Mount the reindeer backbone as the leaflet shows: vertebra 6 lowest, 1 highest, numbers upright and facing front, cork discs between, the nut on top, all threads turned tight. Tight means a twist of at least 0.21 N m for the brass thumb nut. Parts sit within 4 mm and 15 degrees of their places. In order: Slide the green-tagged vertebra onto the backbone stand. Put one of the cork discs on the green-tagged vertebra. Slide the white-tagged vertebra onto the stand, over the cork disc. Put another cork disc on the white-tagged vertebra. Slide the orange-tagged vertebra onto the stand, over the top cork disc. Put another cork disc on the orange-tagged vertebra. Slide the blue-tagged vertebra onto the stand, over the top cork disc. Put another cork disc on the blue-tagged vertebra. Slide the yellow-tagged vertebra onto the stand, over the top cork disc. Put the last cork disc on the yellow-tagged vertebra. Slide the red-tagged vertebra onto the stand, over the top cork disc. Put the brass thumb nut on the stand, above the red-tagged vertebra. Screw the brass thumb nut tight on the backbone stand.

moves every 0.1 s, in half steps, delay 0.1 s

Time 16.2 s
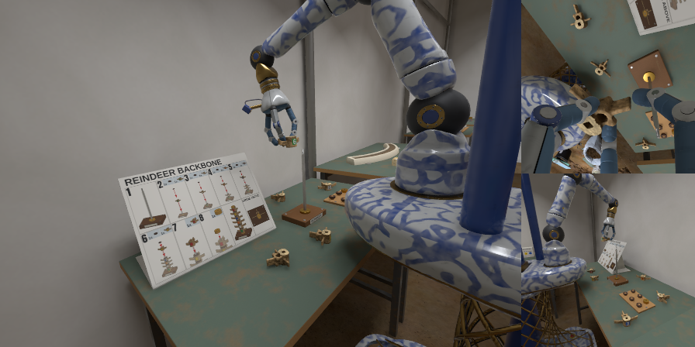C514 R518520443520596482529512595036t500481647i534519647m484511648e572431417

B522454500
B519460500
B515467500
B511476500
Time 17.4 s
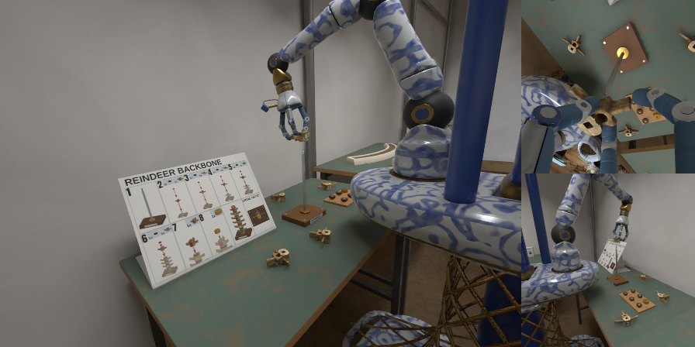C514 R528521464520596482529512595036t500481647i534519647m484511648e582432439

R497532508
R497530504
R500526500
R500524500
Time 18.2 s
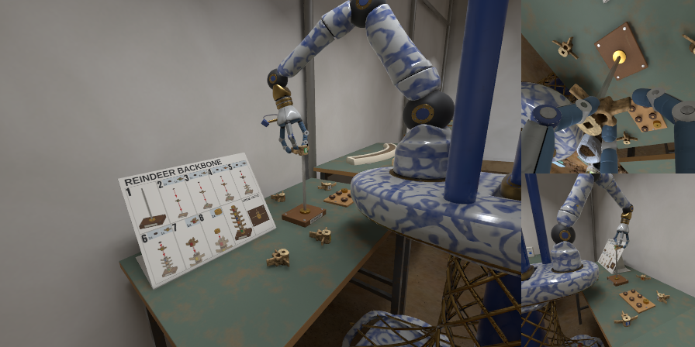C514 R528534465521596482529512595036t500481647i534519647m484511648e578435443

R500540500
R500556500
R500576500
R500592500
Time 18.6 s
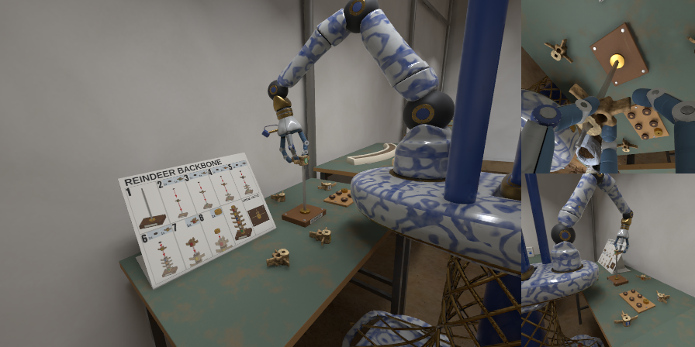C514 R528546465521596482529512595036t500481647i534519647m484511648e573438447

R500600500
R500602500
R500602500
R500600500
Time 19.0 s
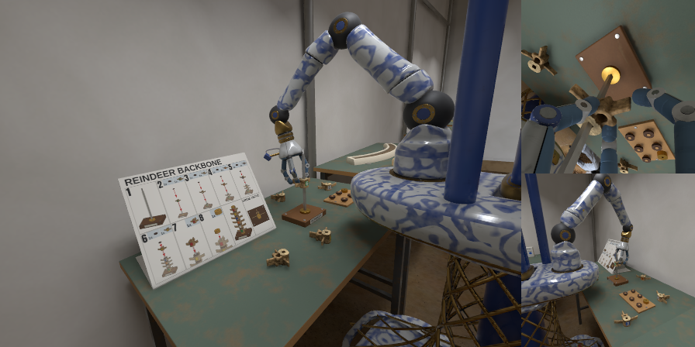C514 R527569465521596481529512595036t500481647i534519647m484511648e563448454

R502588500
R502572500
R500548500
R500526500t500501499m502496498
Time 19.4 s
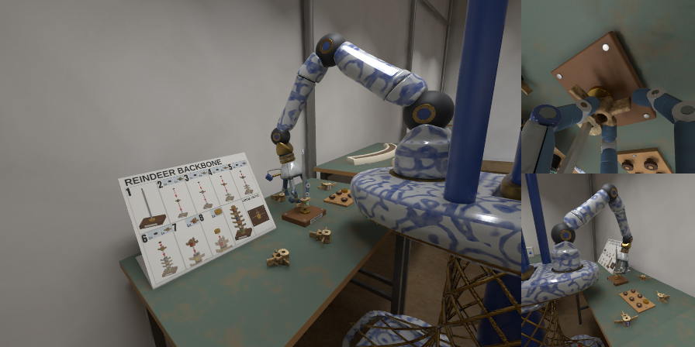C514 R527585465521596481530512595036t500481647i534519647m484511648e557458459

R500510500m503493497
Rt500502498m504492496
Rt500504498m505490495
Rt500506497m507488494
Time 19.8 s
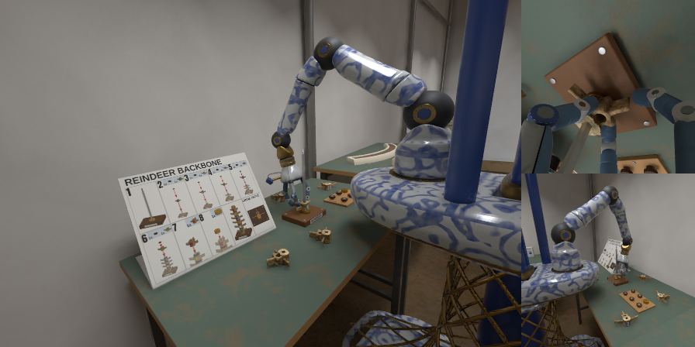C514 R527587466520596482529512595037t500478647i534519647m483510647e556459459

Rt500506498m507493496
R500500500t500502499m502497499
Rt500499500m499501500
R498498502t500498500i501501500
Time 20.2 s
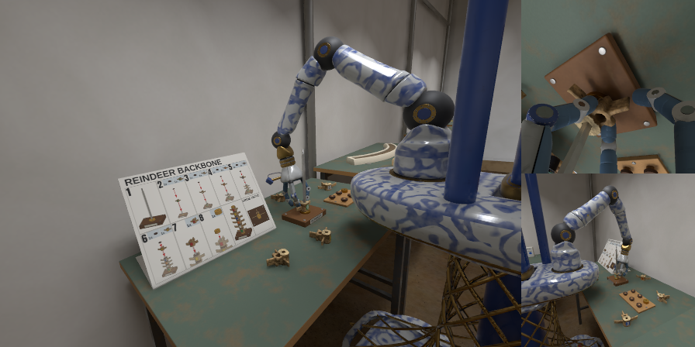C514 R527587466520596482529512595038t500478647i534519647m483511647e556459459

R497492504t500498500i502501500m498501500
R492474511t500498500i503502500m498501500e513490504
R490456525t500493500i506503500m493503500
R501454553t500486500i510506500m485508500
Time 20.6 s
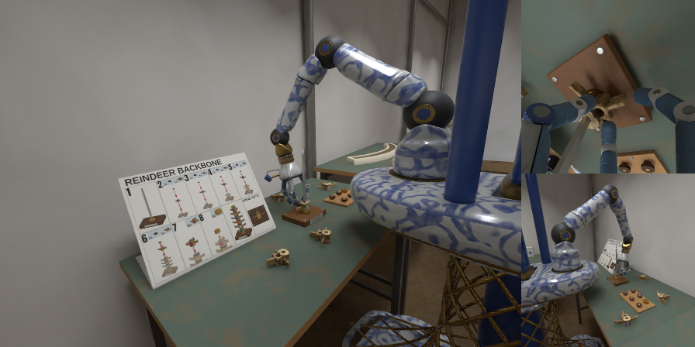C514 R526581468520596482529512595045t500474647i536521647m480512647e559457459

R520462574i507504500
R557486572500500498500i503502500
R590510559505502497500i499500500m496502500
R603518537516506490500i497499500
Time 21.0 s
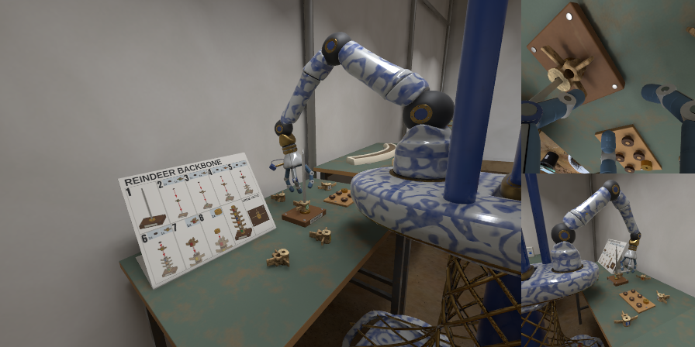C514 R537578483521596483530510595068t500462647i543525647m467519647e566454464

R606518519525510482500i496498500
R605516503532512475500i496497500
R604514495535514471500i496497500
R601512488533514473500i496497500
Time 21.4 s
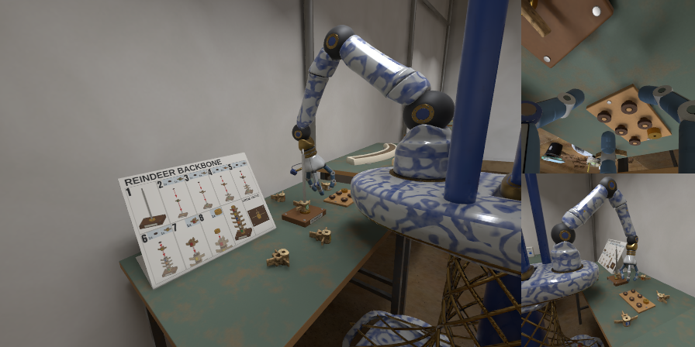C514 R561582486535593501538485591065t500462647i538522647m467519647e562451456

R598512484530512475500i496498500
R577508486521508481500i496498500
R555504489512504488500
R529502495505502493500
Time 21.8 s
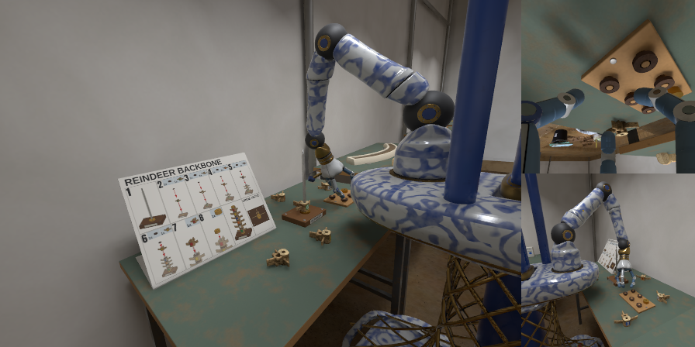C514 R579584484548587512541466584061t500462647i534520647m467519647e554453449

R509500497
hold
hold
Rt500511500i502501500m502499500
Rt500512503
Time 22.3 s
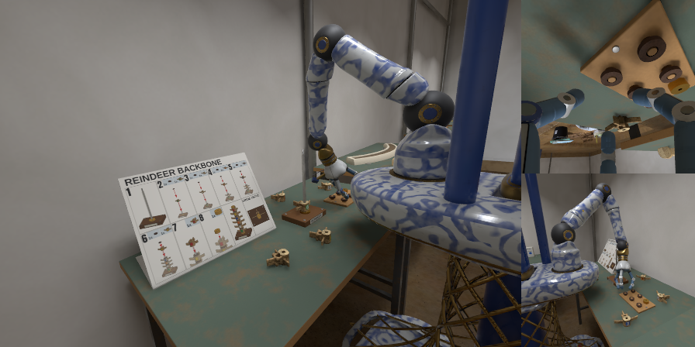C514 R580584483549586513541464584061t500462647i534520647m467519647e553454448

Rt500512502
Rt500514500
Rt500516498
Rt500512498
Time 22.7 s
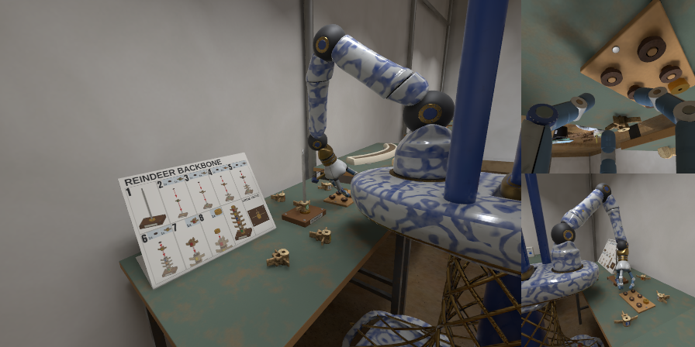C514 R580584483549586513541464584049t500479649i535520647m469518647e553454448

hold
hold
hold
R501518496502500500500
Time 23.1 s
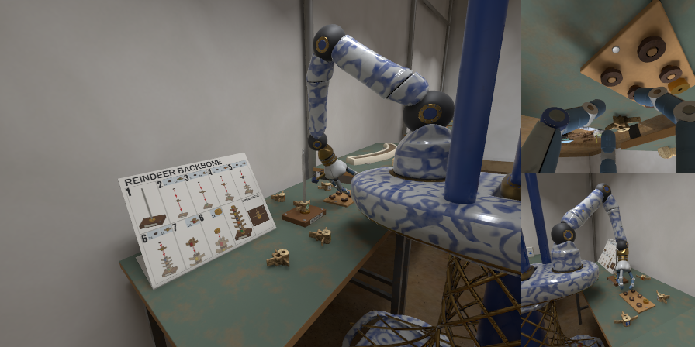C514 R580584483549586513541464584043t500488647i535520647m469518647e553454448

R501534494e480526509
R501534496
R502526498
R500520498
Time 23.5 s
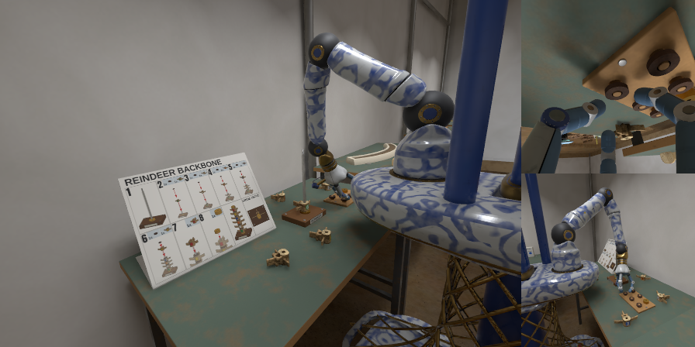C514 R580591482549586513541464584043t500488647i535520647m469518647e549459450

R500518500
R499510504
R499502508
hold
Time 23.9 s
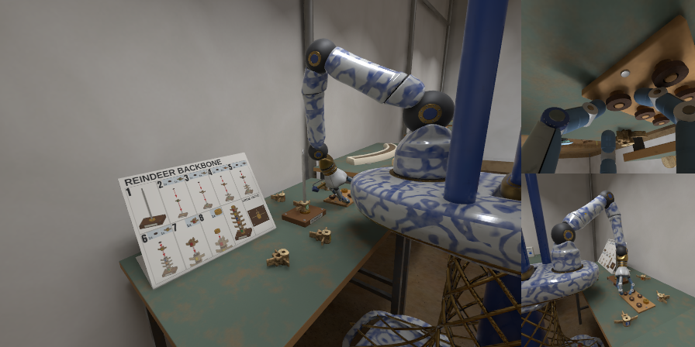C514 R580593483549586513541464584043t500488647i535520647m469518647e548462451

R500500502
hold
hold
Ri494496501
Ri495497501
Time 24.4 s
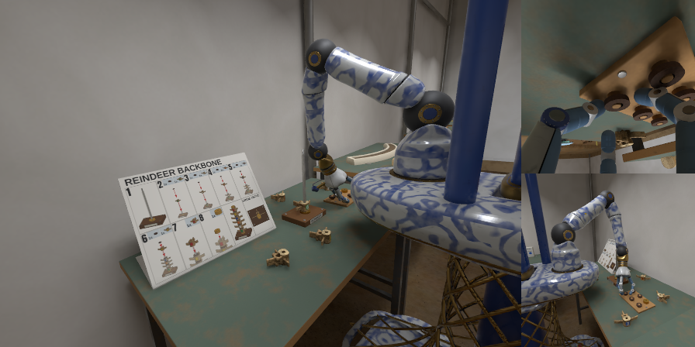C514 R580593483549586513541464584043t500488647i535521647m469518647e548462451

hold
Ri495496501
Ri494496500
Ri492495499
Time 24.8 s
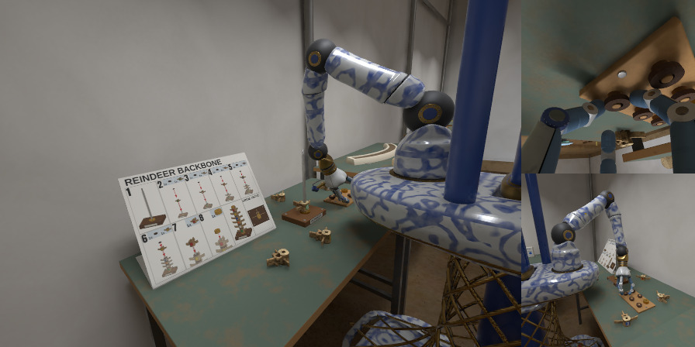C514 R580593483549586513541464584039t500488647i529517648m469518647e548462451

R500500500i493495498
Rt500501499
Rt500502498
Rt500504498
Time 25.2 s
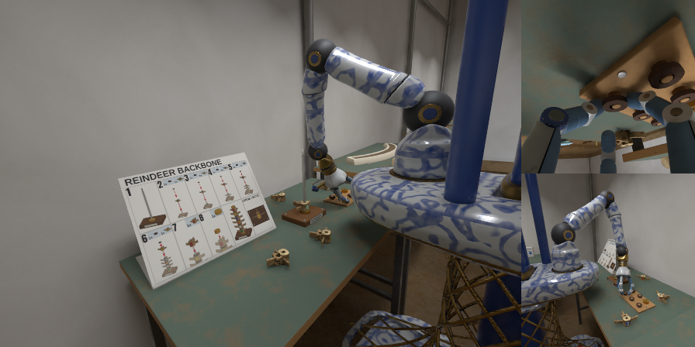C514 R580593483549586513541464584037t500487647i526515648m469518647e548462451

Rt500505498
Rt500506498
R500496500
R500474500
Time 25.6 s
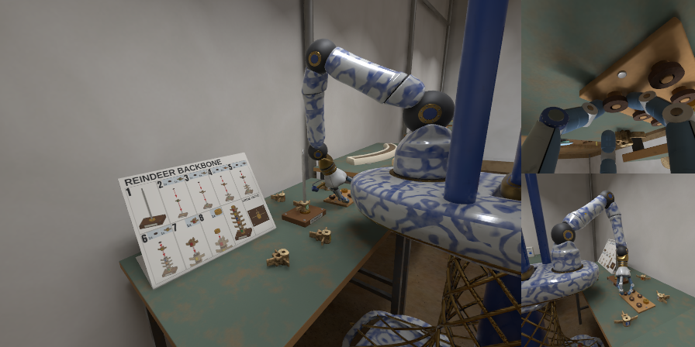C514 R580593483549586513541464584036t500489646i526516648m469518647e548461451

R498448500
R491418494
R484396489
R478384488
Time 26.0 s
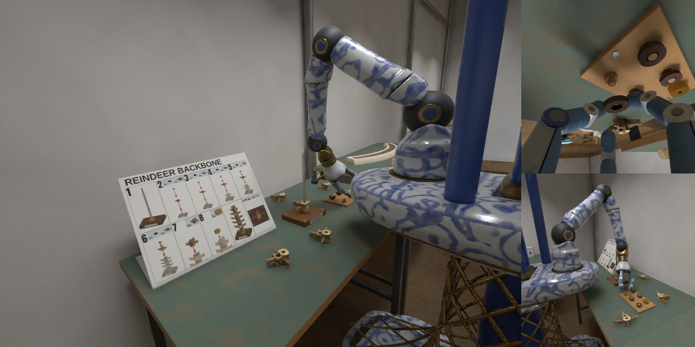C514 R578579483549586514541464584036t500490646i527516648m469518647e558447444

R476382486
R474382486
R474380486500498498500
R470384485498490498500
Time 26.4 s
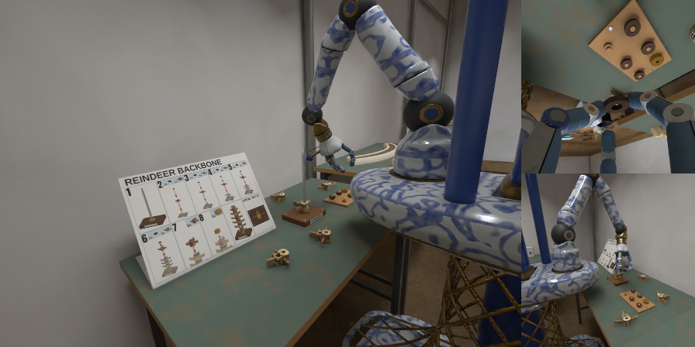C514 R573553480548586514540464584036t500490646i527516648m469518647e576432433

R464388482498480498500
R456396475498470498500
R444408469498466498500
R426442459498464498500
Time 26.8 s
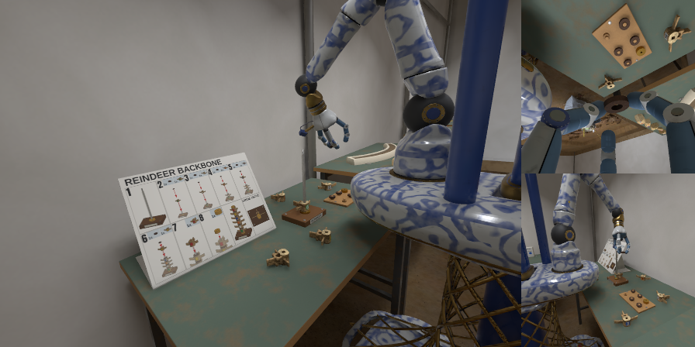C514 R564530475545586522525464590036t500490646i527516648m469518647e590426424

R409476451498464500500
R401498447498466500500
R405508450498472500500
R424510459500480500500
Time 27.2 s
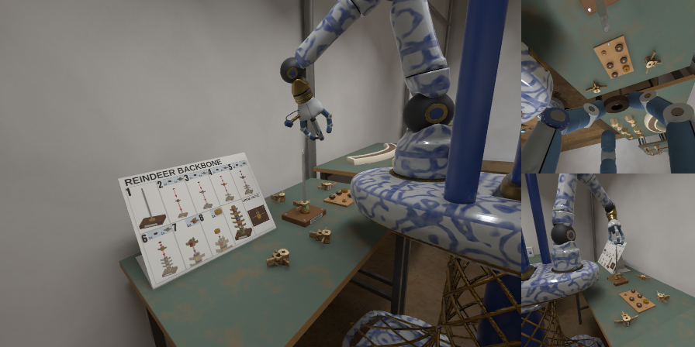C514 R545525465539586532501465594036t500490646i527516648m469518647e584428421

R448510473500488500500
R474506486
hold
hold
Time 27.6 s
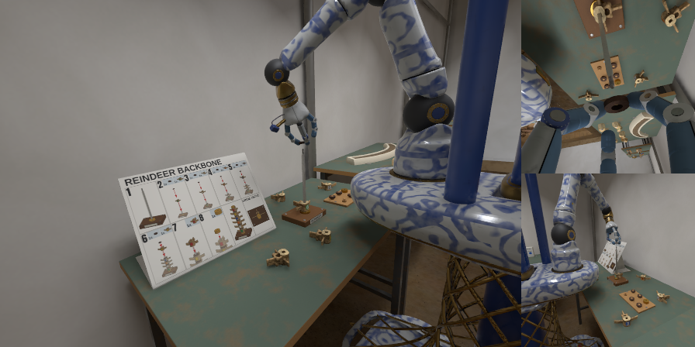C514 R535526459536586535494465593036t500490646i527516648m469518647e579429421

hold
R502512500503498505500
R504524499507498509500
R504526499505500507500
